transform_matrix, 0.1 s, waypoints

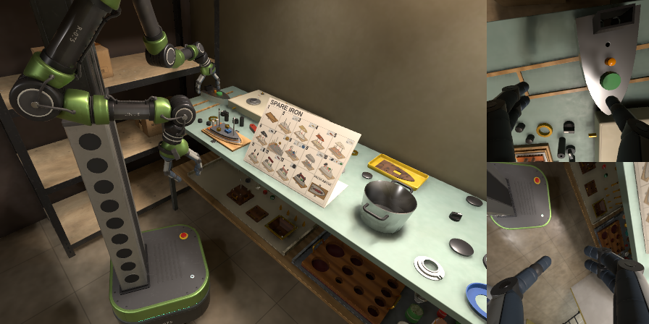R 161 -215 152, 31 1 -95, 95 4 31, 49, tips 0 -34 146, 12 32 147, -12 32 147. L 421 615 104, 0 0 -100, 97 22 -1, 116, tips 0 67 146, 12 -66 147, -12 -66 146. Base. Camera 68 -1007 775, 28 76 -59, 95 -31 4
right matrix: -0.039 0.951 0.308 0.161 0.999 0.039 0.008 -0.215 -0.005 0.308 -0.951 0.152; gripper: 0.049; thumb: 0.000 -0.034 0.146; index: 0.012 0.032 0.147; middle: -0.012 0.032 0.147
left matrix: -0.224 0.975 -0.004 0.421 0.975 0.224 -0.003 0.615 -0.002 -0.005 -1.000 0.104; gripper: 0.116; thumb: 0.000 0.067 0.146; index: 0.012 -0.066 0.147; middle: -0.012 -0.066 0.146
base: 0.000 0.000 0.000

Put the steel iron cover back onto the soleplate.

right matrix: -0.039 0.951 0.308 0.161 0.999 0.038 0.010 -0.216 -0.002 0.308 -0.951 0.152; gripper: 0.050; index: 0.012 0.033 0.147; middle: -0.012 0.033 0.147
left matrix: -0.224 0.975 -0.005 0.421 0.975 0.224 -0.002 0.615 -0.001 -0.006 -1.000 0.104; gripper: 0.115; middle: -0.012 -0.065 0.147
base: -0.010 0.029 0.000
